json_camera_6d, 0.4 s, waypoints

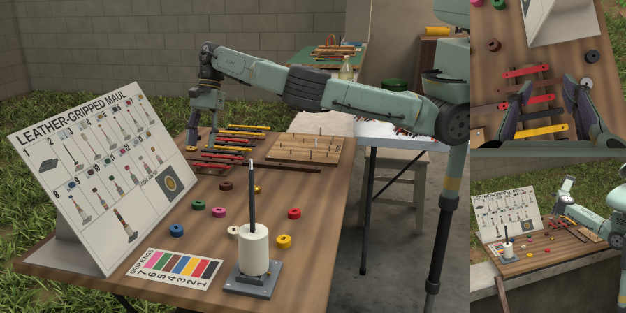R -96 -44 1218, -15 99 2, -87 -14 47, 54. Base. Camera 492, -4 -92 -38
{"arm": {"position": [-0.096, -0.044, 1.218], "rotation": [-0.464, -0.058, -0.884, -0.873, -0.142, 0.468], "gripper": 0.054}, "base": [0.000, 0.000, 0.000]}

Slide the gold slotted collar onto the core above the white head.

{"arm": {"position": [-0.135, -0.085, 1.335], "rotation": [-0.525, 0.060, -0.849, -0.843, -0.170, 0.510], "gripper": 0.054}, "base": [0.000, 0.000, 0.000]}
